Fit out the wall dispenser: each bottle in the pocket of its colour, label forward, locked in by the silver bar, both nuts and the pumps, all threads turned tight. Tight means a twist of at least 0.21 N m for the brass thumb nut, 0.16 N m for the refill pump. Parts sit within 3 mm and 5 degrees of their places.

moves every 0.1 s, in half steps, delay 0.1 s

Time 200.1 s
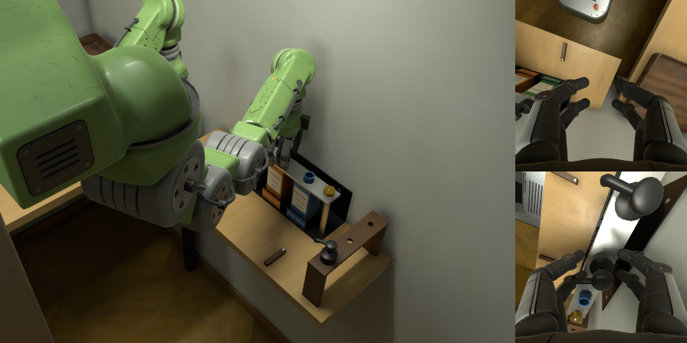C545 R527732498500600500535500594047t518468647i518531646m482531647r482468647e497672426 L458715519500600500412500548035t519526646i518475647m482475647r482525646e418681459

R499496496500394500500
R499498496500384500500
R500498497500382500500
R499500496500382500500e501482502
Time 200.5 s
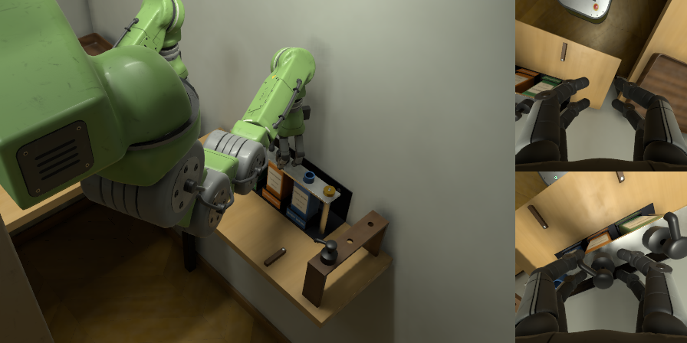C545 R527731497500600500459500591046t518469647i518531646m482531647r482469647e497671426 L458715519500600500412500548035t519526646i518475647m482475647r482525646e417681459

R500498497500382500500
R499498496500382500500
R499498496500382500500
R499498498500382500500
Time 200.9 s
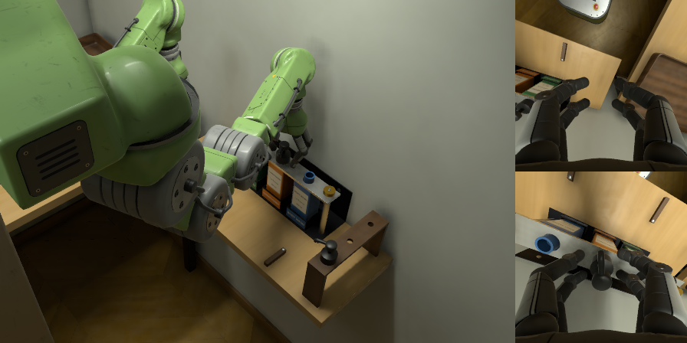C545 R527732497500600500404500527046t518469647i518531646m482531647r482469647e497668426 L458715519500600500412500548035t519526646i518475647m482475647r482525646e418681459

R499498498500382500500
R500498497500382500500
R500498497500382500500
R499498496500382500500
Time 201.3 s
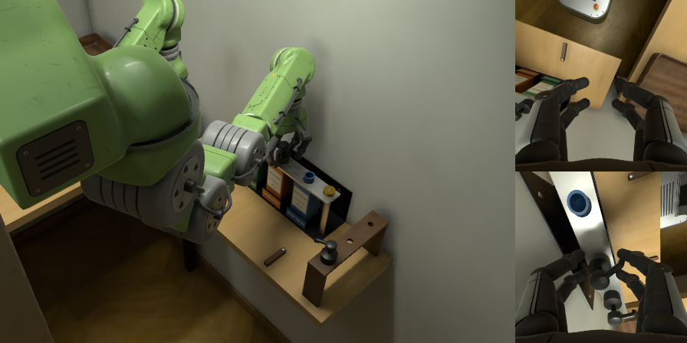C545 R527731497500600500418500443046t518469647i518531646m482531647r482469647e497666426 L458715519500600500412500548035t519526646i518475647m482475647r482525646e418681459

R500502497500404500500
R501506502501442502500
R503506503501476502500
hold
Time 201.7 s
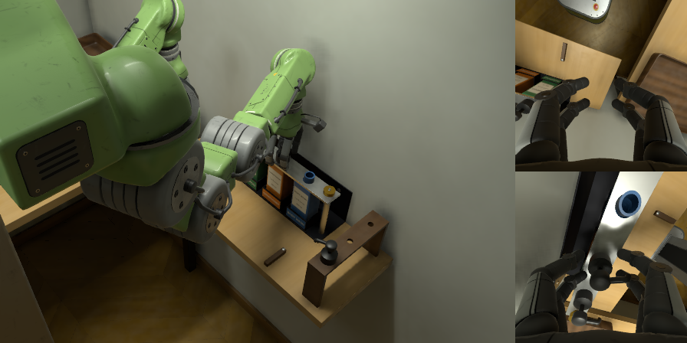C545 R527733498500600500463500407046t518469647i518531646m482531647r482469647e497664427 L458715519500600500412500548035t519526646i518475647m482475647r482525646e417681459

hold
hold
Rt500503500i500498500m500497500r500503500
Rt500506500i500495500m500495500r500505500
Rm500495500r500505500
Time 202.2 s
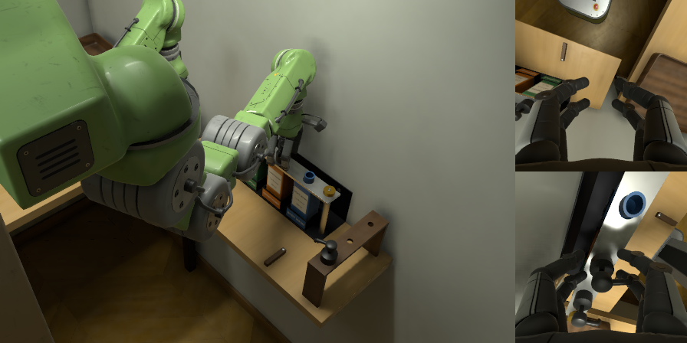C545 R528733498500600500464500407046t518470647i518531646m482531647r482469647e497664427 L458715519500600500412500548035t519526646i518475647m482475647r482525646e418681459

Rt500506500i500495500m500495500r500505500
Rt500506500i500495500m500495500r500505500
Rt500506500m500495500r500505500
Rt500506500i500496500m500495500r500505500
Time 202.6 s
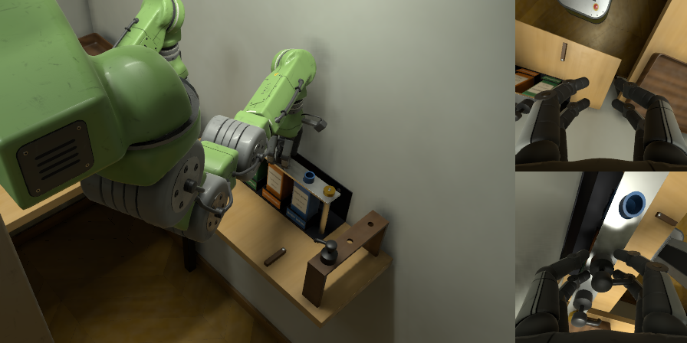C545 R528733498500600500464500407032t518477647i518525646m482525647r482475647e497664427 L458715519500600500412500548035t519526646i518475647m482475647r482525646e418681459

Rt500506500i500496500m500495500r500505500
Rt500506500i500496500m500495500r500505500
Rt500506500i500496500m500495500r500505500
Rt500506500i500496500m500495500r500505500
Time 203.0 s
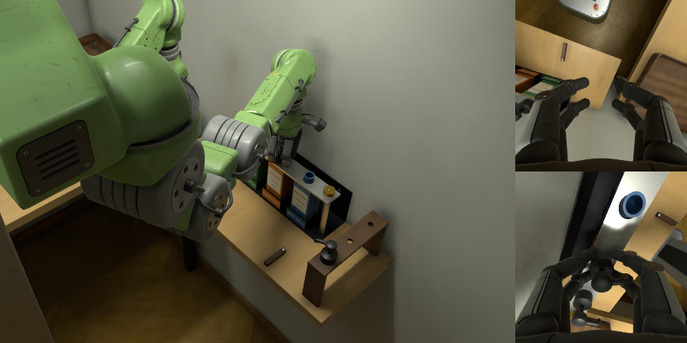C545 R528733498500600500464500407020t518485647i518521646m482519647r482481647e497664427 L458715519500600500412500548035t519526646i518475647m482475647r482525646e417681459

Rt500501500i500496500m500499500r500505500
Ri500496500r500505500
Rt500499499i500495500r500501500
Rt500508497i500493498m500490497r500508497
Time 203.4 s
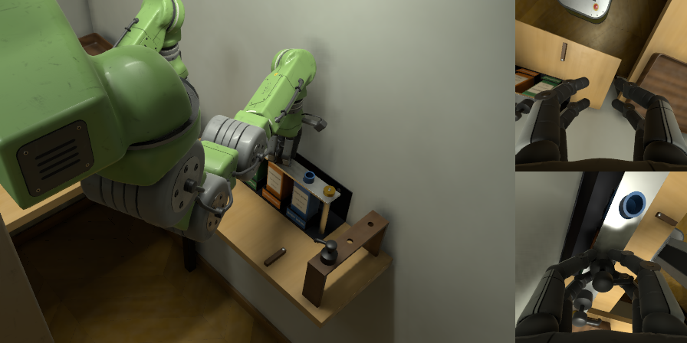C545 R528733498500600500464500407015t518486647i518517647m482519647r482485647e497663427 L458715519500600500412500548035t519526646i518475647m482475647r482525646e417681459

Rt500518492i500481491m500476490r500521490
Rt500526487i500470483m500466482r500532481
Rt500525486i500468481m500465480r500534480
Rt499524487i500469483
